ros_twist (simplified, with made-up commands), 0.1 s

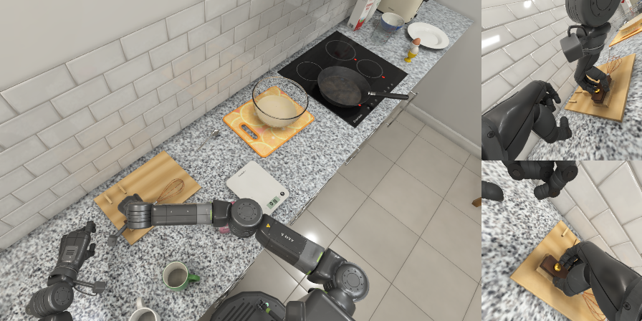R 659 54 48, -5 -13 -99, 100 8 -6, 21, tips 16 28 124, 20 65 125, 4 64 125, -12 63 120, -28 62 109. L 664 191 116, 35 -36 -86, -61 61 -50, 18, tips 17 -24 107, 17 -70 108, 6 -44 74, -10 -40 66, -21 -39 59. Base. Camera 218 113 1046, 30 -43 -85, -72 -69 10

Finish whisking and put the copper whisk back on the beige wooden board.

right_twist: {linear: {x: -0.005, y: 0.012, z: 0.001}, angular: {x: -0.04, y: 0.03, z: 0.00}}
right_gripper: {position: 0.006}
right_thumb: {thumb_x: 0.000, thumb_y: 0.000, thumb_z: 0.000}
right_index: {index_x: 0.000, index_y: 0.000, index_z: 0.000}
right_middle: {middle_x: 0.000, middle_y: 0.000, middle_z: 0.000}
right_ring: {ring_x: 0.000, ring_y: 0.000, ring_z: 0.000}
right_little: {little_x: 0.000, little_y: 0.000, little_z: 0.000}
left_twist: {linear: {x: 0.000, y: 0.000, z: 0.000}, angular: {x: 0.00, y: 0.00, z: 0.00}}
left_gripper: {position: 0.018}
left_thumb: {thumb_x: 0.000, thumb_y: 0.000, thumb_z: 0.000}
left_index: {index_x: 0.000, index_y: 0.000, index_z: 0.000}
left_middle: {middle_x: 0.000, middle_y: 0.000, middle_z: 0.000}
left_ring: {ring_x: 0.000, ring_y: 0.000, ring_z: 0.000}
left_little: {little_x: 0.000, little_y: 0.000, little_z: 0.000}
cmd_vel: {linear: {x: 0.000, y: 0.000}, angular: {z: 0.00}}
